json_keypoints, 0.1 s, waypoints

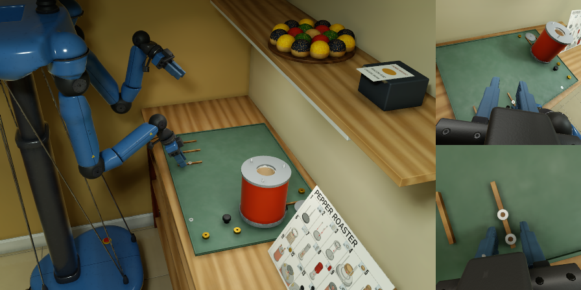R 467 -98 31, 42 -7 -91, -16 -99 0, 36. L 502 53 374, 61 -58 -54, -62 -78 13, 28. Base. Camera 157 -1654 1156, 24 80 -55, 96 -28 1
{"right": {"points": [417.3, -90.3, 139.3, 471.8, -70.8, 30.6, 462.9, -125.9, 30.5]}, "left": {"points": [428.8, 122.2, 439.6, 486.9, 34.3, 377.4, 516.6, 71.6, 371.0]}, "base": [0.0, 0.0, 0.000]}

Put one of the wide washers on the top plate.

{"right": {"points": [417.1, -90.5, 139.1, 469.5, -83.8, 30.4, 464.8, -113.2, 30.4]}, "left": {"points": [430.2, 121.5, 441.1, 487.6, 33.9, 377.7, 517.4, 71.2, 371.5]}, "base": [0.0, 0.3, 0.000]}
